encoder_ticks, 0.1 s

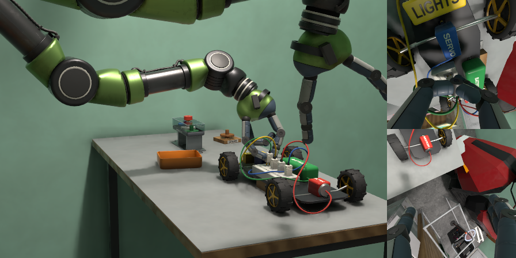R joints -12 68 33 8 -113 14, 809 -52 219, 45 8 -89, 89 -4 45, 126, tips 0 -75 146, 12 74 147, -12 74 147. L joints 17 36 63 43 -58 155, 755 297 72, 17 -42 -89, 97 -8 22, 0, tips 0 12 148, 12 22 97, -12 -11 145. Torso joints 605. Camera 494 -894 359, 7 98 -19, 100 -8 0
1911,2819,2429,2143,765,2204,126,0,-75,146,12,74,147,-12,74,147,2244,2452,2764,2538,1385,3809,0,0,12,148,12,22,97,-12,-11,145,605

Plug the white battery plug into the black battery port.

1911,2824,2420,2143,769,2203,126,0,-75,146,12,74,147,-12,74,147,2242,2435,2778,2547,1406,3787,0,0,4,145,12,21,98,-12,4,140,604
